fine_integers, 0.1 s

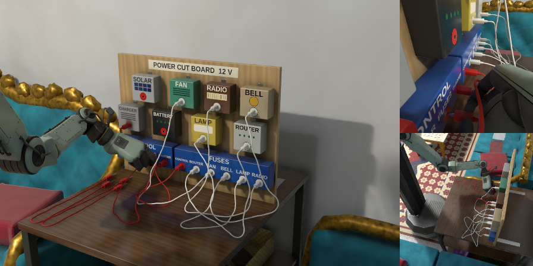R 762 36 76, 57 -4 -82, -4 -100 2, 1, tips 22 43 128, 25 70 132, 8 55 75, -14 52 67. Base. Camera -471 -949 694, 81 50 -31, 52 -85 -1
76226,3606,7621,29652,-523,9365,78,2163,4250,12831,2456,7026,13156,815,5452,7542,-1357,5174,6719,0,0,0

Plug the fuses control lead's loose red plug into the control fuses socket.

77143,3822,7811,29290,-292,10685,0,2463,6050,11931,2756,5226,12056,817,5450,7552,-1359,5147,6712,-3,0,-1
